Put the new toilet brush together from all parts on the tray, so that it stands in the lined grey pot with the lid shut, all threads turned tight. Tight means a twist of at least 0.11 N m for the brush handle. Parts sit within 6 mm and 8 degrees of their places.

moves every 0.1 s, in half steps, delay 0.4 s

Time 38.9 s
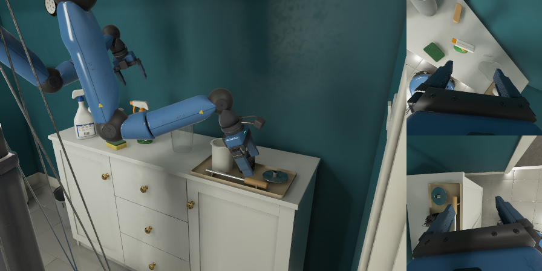C521 R536608461543590505470520407094e432571455 L418567598528591531596471500094e354551527

hold
R499498507500498500500 L496502499
R495498520499496499500 L491506497501500501500
R488494539499490499500 L484514493504500501500
R481492561496484499500 L474520489506500503500
R474490580494480497500 L464526485507500504500
R466486592496476496500 L457528484507500504500
R458486597496474496500 L454530482509500505500
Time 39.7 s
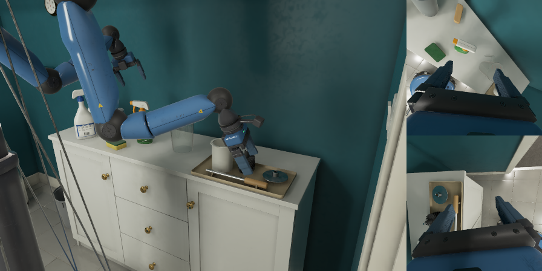C521 R535608464544590506472520406094e432571456 L416568597527591532596472499094e354552526

R453486596496474496500 L454528482509500505500
R448484594496474496500 L454526479509500505500
R443484589496472496500 L451522479509500505500
R437484587497472494500 L451520476509500505500
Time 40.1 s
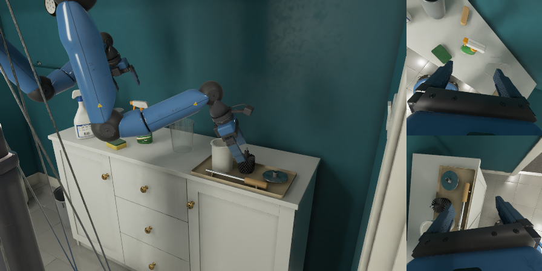C521 R529605482545589509488516402094e428572457 L408574594525590537597474498094e348558520

R433484583497472494500 L450520475509500505500
R427482577497472494500 L450518475509500505500
R424480574498472493500 L450514475509500505500
R419480569500472494500 L451510473509500505500
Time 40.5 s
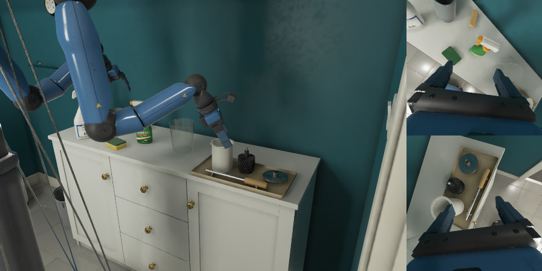C521 R517602503545588515509512401094e423572457 L398580589521588543598478496094e340564512

R414480565500470494500 L450508472510500507500
R411480559498470493500 L450506472509500508500
R408478554498470493500 L450504472507500507500
R405476548501470493500 L450502472507500507500
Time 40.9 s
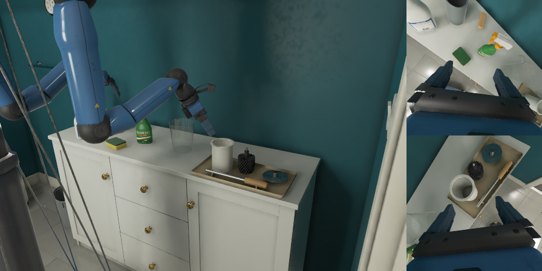C521 R500598520546586522530508405094e419572455 L387583583518586549598483495094e331569502

R402476542503470494500 L450500472507500507500
R401476535503470494500 L451498470507502507500
R399474528501468493500 L451494470507502507500
R397472521501468493500 L451492470509500505500
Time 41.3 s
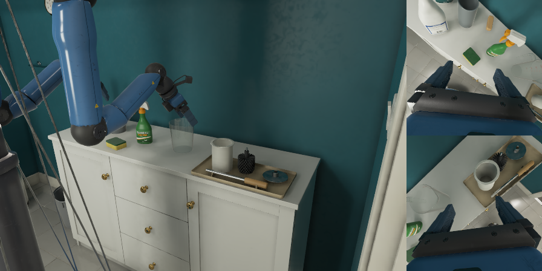C521 R480593533545584532551505414094e416572450 L375585577513583554599488494094e322572492

R396472514504468493500 L450490469509500508500
R403474507505470494500 L455488472507500507500
R415476500504474496500 L462488476506500505500
R438482499503480497500 L471492481504500504500
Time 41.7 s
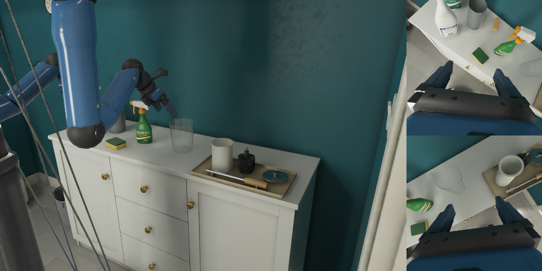C521 R455586540541580544572501431094e417571443 L363583570510580560599494492094e312572479

R459488500501484499500 L481494488504500504500
R477492501 L490496496
R492498500
L500500500
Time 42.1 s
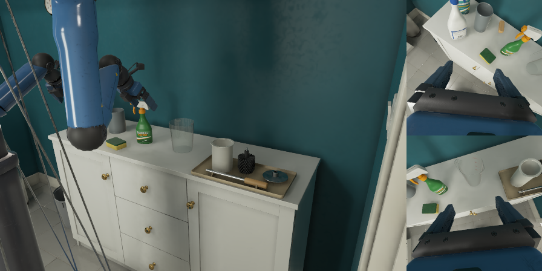C521 R437582541535577553583500445094e420571438 L355581565507577563600498491094e307571473

R500500500
hold
B501498498
B502492492
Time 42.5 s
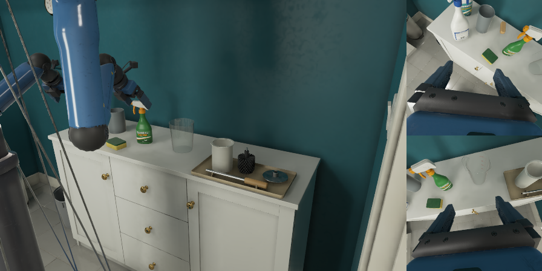C521 R433580541533577555586500449094e421571437 L353581564506576564600500491094e304571470

B504483485
B506475477
B508467470
R510502498501498501500 B510460464
B512453458
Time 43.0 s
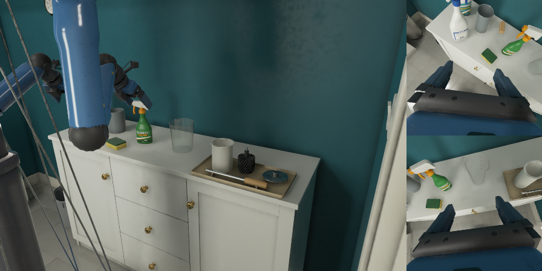C521 R435580540534577555585499448094e422571437 L355581564507576564600500490094e306571471

B512447452
B512443447
B513439444
R503500497 B514436441
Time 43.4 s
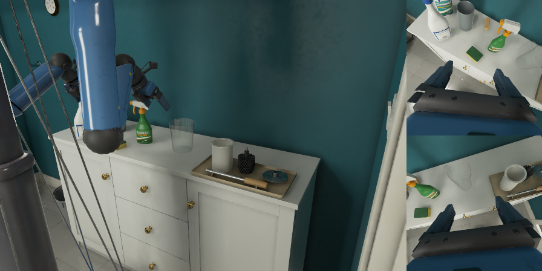C521 R461580531539577551580500440094e440570428 L384581563513576563598500480094e329571476

B514433439
B515433438
B515433439
B514435440
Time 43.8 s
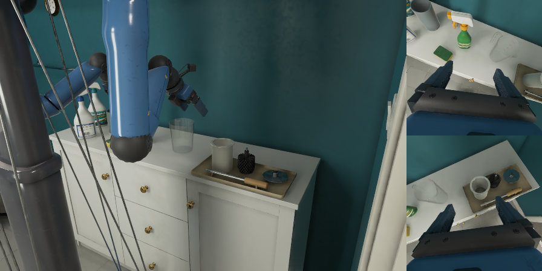C521 R495580515546576545571500429094e457570417 L423581557522577561594500466094e353571479

B513437442
B513440445
B513445450
B512450453
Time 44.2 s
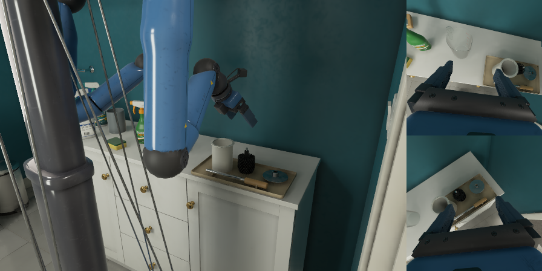C521 R536581486553577536556500417094e479570397 L474581541533577555586500449094e389571478

B510456459
B509462466
B508470473
B506478479
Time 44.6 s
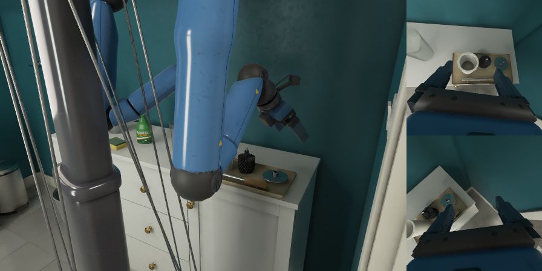C521 R567581453559577527541500409094e496570375 L515581518542576549576500435094e420571470

B504486486
hold
hold
hold
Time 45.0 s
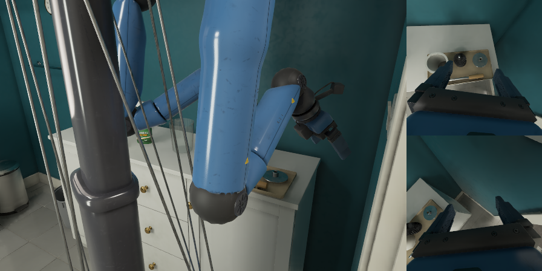C521 R584581429561577520531500405094e504570360 L539581500547577544569500427094e440571463

hold
hold
hold
R504500498500500500476 L497510497496492496460
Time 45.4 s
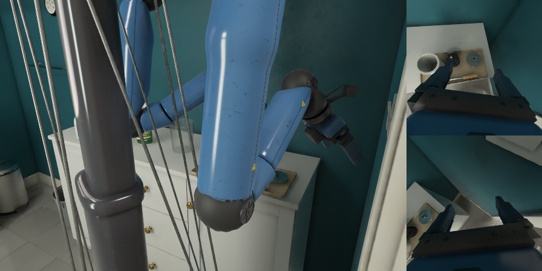C521 R587581424562577519528500404094e506570357 L544581495548576543567500426094e444571461

R503500503 L489522500488484492460
R503500506 L480538503480472486460
R506500508 L473554502474460481460
R512500508 L469568501468448475460
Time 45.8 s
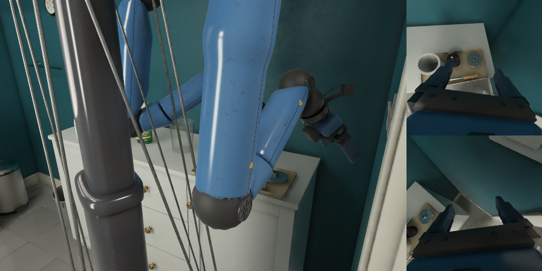C521 R586580425562576518528500404094e506570357 L543581496548576543567500425094e444571461

R513500507 L465576500464442471461
R513500507 L462580500462438470500
R514500508501502501500 L462582500462438470500
R514500508 L463582501461438471500
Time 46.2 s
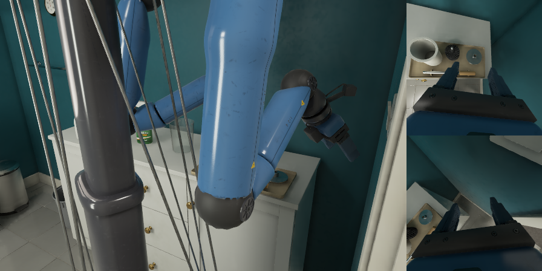C521 R587581426562576518528500404070e507571358 L539589496547578542580483442060e437569460

R512500508 L465580502461436471500
R512500508 L470580505462436473500
R514500508 L478580509464436471500
R514500505 L488570513468442475500
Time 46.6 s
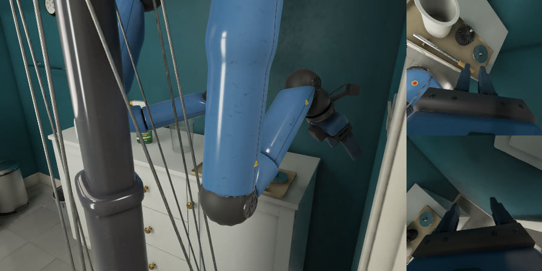C521 R591581427562577518528500404070e509571361 L531607496545579541588454492021e427565457

R510498504 L498558514473452480500
R507498504 L503540511481466485500
R504500504 L505526510488478492500
R501500501 L503512506493490496500
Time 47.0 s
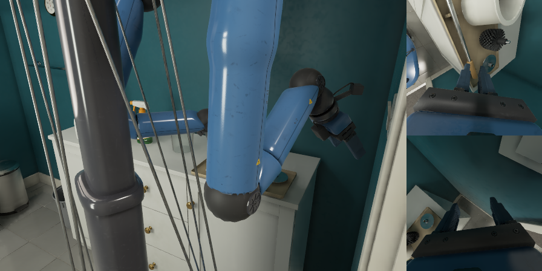C521 R594581429562577518527501404070e511572365 L524627498543582539562442552021e425564452

hold
L499500499500500500500
hold
hold
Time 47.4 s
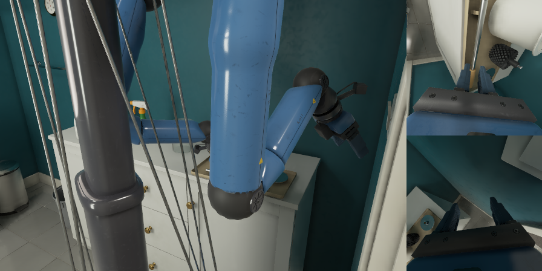C521 R595581430562577518528501404070e512572366 L525635500542582538543445571021e428565451

hold
L502504504
L504512507
L509520511
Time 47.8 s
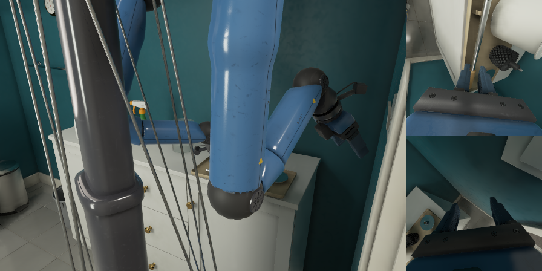C521 R595581430562577518528501404070e512572366 L525635500542582538542445573021e428565451

L512524514
L510528515
L510528515
L510524512
L507518510
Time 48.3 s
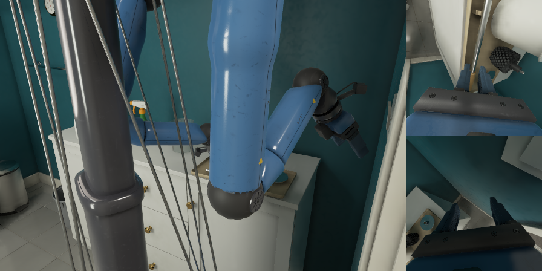C521 R595581430562577518528501404070e512572366 L526638502542583538542445573021e431566451

L503512506
L502506504
hold
L500500500
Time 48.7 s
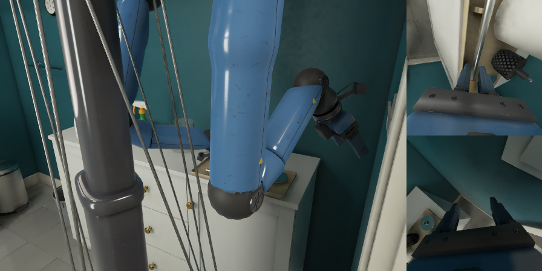C521 R595581430562577518528501404070e512572366 L529644505542583538542445573021e436568452

L500500500500500500479
hold
hold
hold
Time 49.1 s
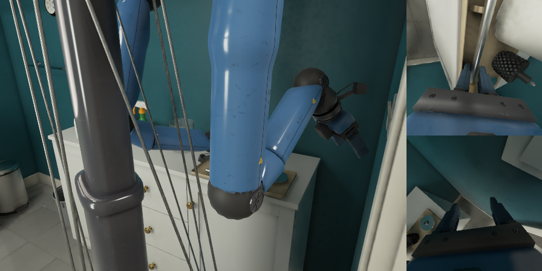C521 R595581430562577518528501404070e512572366 L529646506542583538542445573021e437568452

hold
hold
hold
hold
L499492499
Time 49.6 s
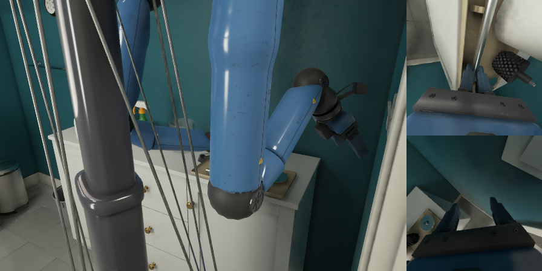C521 R595581430562577518528501404070e512572366 L529646506542583538542445573012e437568452

R500500500500496500500 L503478497
R499500501499492501500 L515452490501494496500
R499500501499490501500 L532426478504486490500
R499498501500488500500 L548396463506476479500
R499498501500486500500 L558376456508468469500
R499500501500484500500 L544378453510460460500
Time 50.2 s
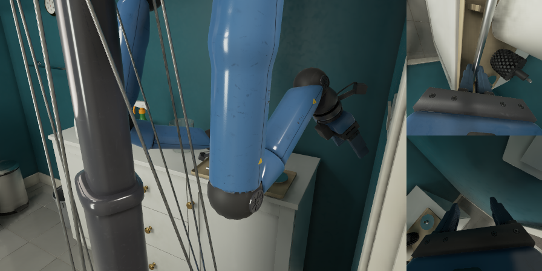C521 R595581430561577519530500404070e512572366 L530643506542582538541445573012e437568452

R500500503501484501500 L520392458511456453500
R496502510501486501500 L489410473510458446500
R492506520499486501500 L460424493510460443500
R486516539499484501500 L437438515510462440500
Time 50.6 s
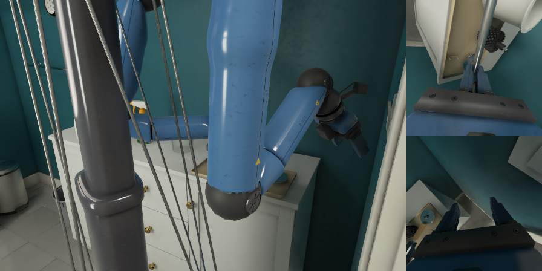C521 R595581430559577525539500408070e511572365 L540619497547572552515436575012e433568460

R479524557500484500500 L422446533511466439500
R474532574501484499500 L414452548511470436500
R471538586501484499500 L407456555511474433500
R470540593501484501500 L408458551512480435500
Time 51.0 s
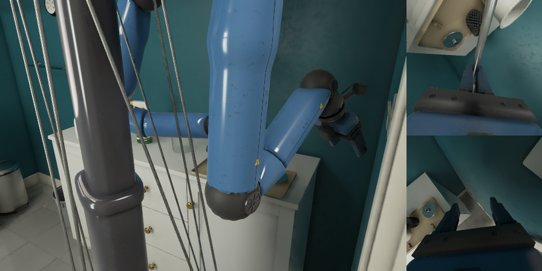C521 R594582434554578531549501413070e511572365 L536599493551547572464435567012e430567471

R469540594501484501500 L414456542512484435500
R469540594501484499500 L426460535511488439500
R469542594501484499500 L438464524510492446500
R469542594503484500500 L455474515507494460500
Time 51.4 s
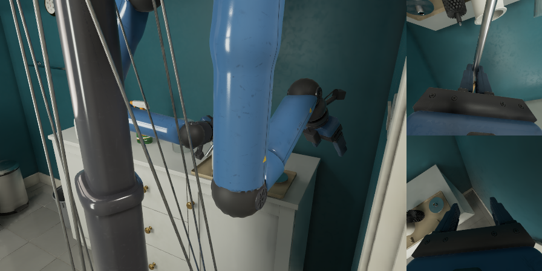C521 R588590451551577538560500420070e514572367 L516589503550515585424460551012e417559481

R470540593503486500500 L473482511506496476500
R470540593503484500500 L487490505502498489500
R467540593503484500500 L496498502
R467540593503484497500 L500500500500500500500
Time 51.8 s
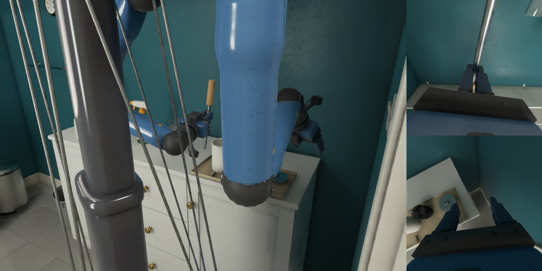C521 R581599472546577544569500427070e519572375 L501580509544488589410493544012e410553485

R470540593503484497474 L500500500
R473548581504484498500
R477554569504484498500
R482558549503486500500
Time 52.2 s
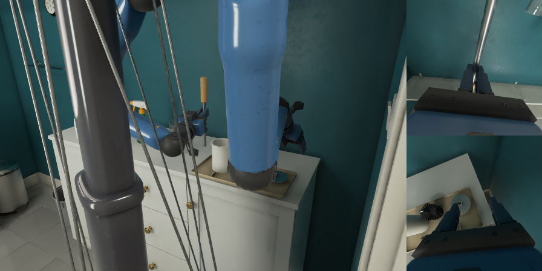C521 R574608493541576550577501436070e523571387 L499579511542483589409500542012e408552485

R490556531501490499500
R495546514501492499500
R499534504503494500500
R501518499
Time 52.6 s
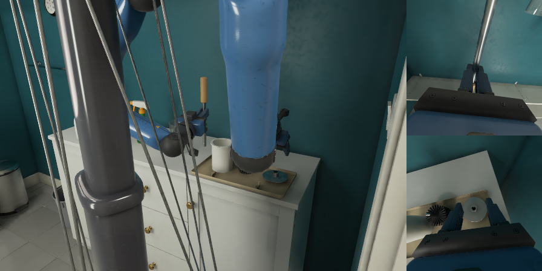C521 R569620510536574556584500445046e525568399 L499579511542483589409500542012e408552484

hold
hold
R500500500
hold
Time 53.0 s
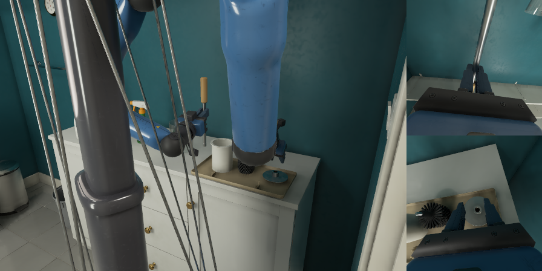C521 R568629513534573559586500450044e527566404 L499579511542483589409500542012e408552484

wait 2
R501508501
R503518503
R503528506
R504536507
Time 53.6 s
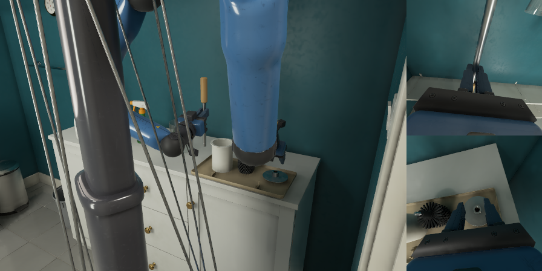C521 R568629513534573559587501450044e527566404 L499579511542483589409500542012e408552484

R504540507
R504540504
R503532503
R500524500
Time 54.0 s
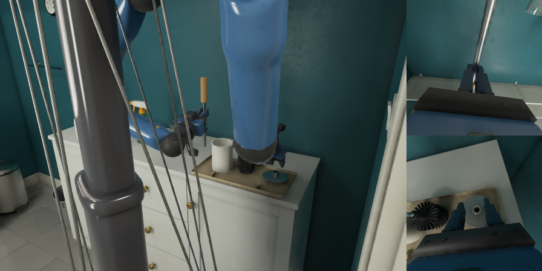C521 R568634514534573559587501450044e527565406 L499579510542483589409500542012e408552484

R499516499
R499508499
R500502500
hold
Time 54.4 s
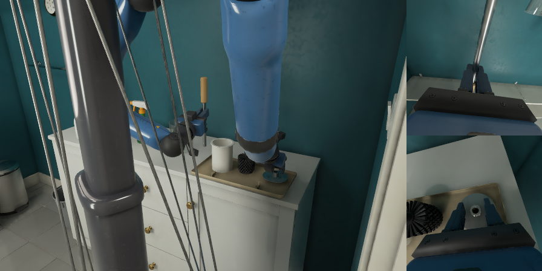C521 R569642515534573559587501450044e529562412 L499579511542483589409500542012e408552484

R500500500
R500500500500500500460
R500500500500500500460
R500500500500500500460
hold
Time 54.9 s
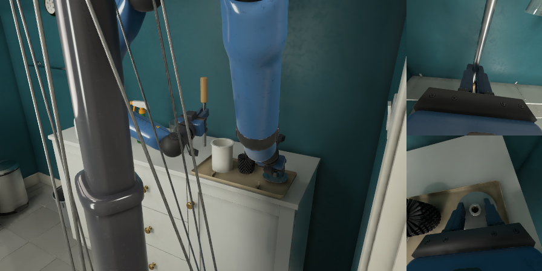C521 R569644515534573559587501450044e530561414 L499579511542483589409500542012e408552484

hold
R499498499500500500468
hold
hold
hold
